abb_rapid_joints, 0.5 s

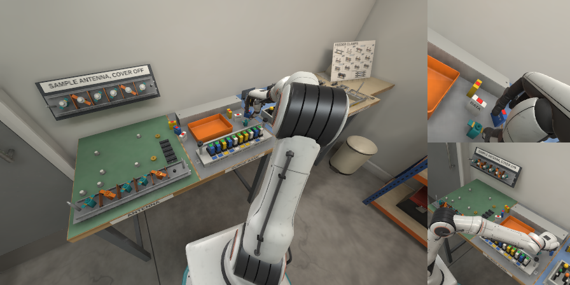R joints 38 20 94 41 43 -85, 671 -317 82, 19 1 -98, 98 1 19, 12, tips 30 42 177, 30 92 178, 8 57 91, -14 54 84, -30 53 77. Torso joints 394. Base. Camera 18 129 611, 67 -22 -71, -32 -95 0
MoveAbsJ [38.4,20.4,94.4,41.3,42.5,-85.4], vmax, fine, tool0;
g_MoveTo 11.7;
Set_thumb [29.9,41.6,177.2];
Set_index [29.7,91.9,178.1];
Set_middle [7.6,57.3,90.8];
Set_ring [-13.7,53.6,83.9];
Set_little [-29.9,53.3,76.8];
Set_torso [394.2];
Set_base [0.0,0.0,0.0];

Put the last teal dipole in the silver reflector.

MoveAbsJ [38.2,20.7,95.7,43.9,40.5,-87.4], vmax, fine, tool0;
g_MoveTo 12.1;
Set_thumb [30.0,41.8,177.0];
Set_index [29.6,92.3,178.3];
Set_middle [7.6,57.4,90.8];
Set_ring [-13.9,53.7,83.3];
Set_little [-29.2,53.8,77.6];
Set_base [-0.1,0.2,0.0];
